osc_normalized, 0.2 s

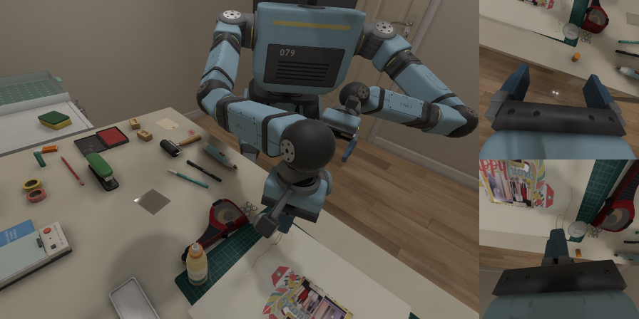R 808 -140 130, 0 0 -100, -37 -93 0, 0. L 564 1 136, 65 -45 -61, -57 -82 0, 94. Camera 1094 -244 493, -79 2 -61, -2 100 6

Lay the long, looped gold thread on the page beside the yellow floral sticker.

[-0.050, 0.215, 0.025, 0.000, 0.000, 0.000, 0.94, 0.000, 0.000, 0.000, 0.000, 0.000, 0.000, -0.99]
